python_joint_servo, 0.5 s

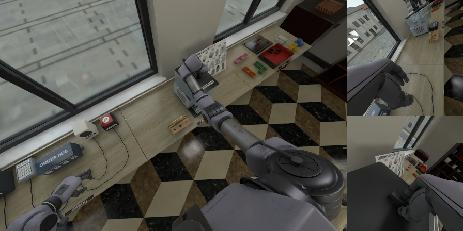R joints 41 15 51 -25 -80 76, 610 -525 329, 4 -2 -100, 13 -99 2, 12, tips 15 31 124, 21 58 126, 5 57 125, -12 43 56, -28 40 51. L joints -19 58 117 70 -53 -28, 390 391 303, 0 1 -100, -71 71 0, 32, tips 15 -23 125, 23 -70 125, 5 -70 125, -11 -40 66, -27 -38 60. Torso joints 668. Base. Camera 208 -33 997, 32 -22 -92, -57 -82 0
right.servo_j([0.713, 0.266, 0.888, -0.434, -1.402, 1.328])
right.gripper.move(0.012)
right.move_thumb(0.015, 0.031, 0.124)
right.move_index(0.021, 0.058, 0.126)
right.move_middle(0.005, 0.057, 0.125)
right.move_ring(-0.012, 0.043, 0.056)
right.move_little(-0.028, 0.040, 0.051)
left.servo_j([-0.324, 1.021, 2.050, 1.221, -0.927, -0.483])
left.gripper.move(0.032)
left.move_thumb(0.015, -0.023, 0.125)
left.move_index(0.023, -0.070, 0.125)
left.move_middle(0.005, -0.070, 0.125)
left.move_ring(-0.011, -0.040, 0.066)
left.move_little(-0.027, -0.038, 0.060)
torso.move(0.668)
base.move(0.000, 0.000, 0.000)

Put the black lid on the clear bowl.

right.servo_j([0.713, 0.263, 0.871, -0.438, -1.385, 1.338])
right.gripper.move(0.000)
right.move_thumb(0.019, 0.063, 0.110)
right.move_index(0.020, 0.040, 0.119)
right.move_middle(0.005, 0.041, 0.116)
right.move_little(-0.027, 0.040, 0.051)
left.servo_j([-0.322, 1.018, 2.049, 1.220, -0.930, -0.484])
left.move_ring(-0.012, -0.041, 0.066)
left.move_little(-0.027, -0.038, 0.059)
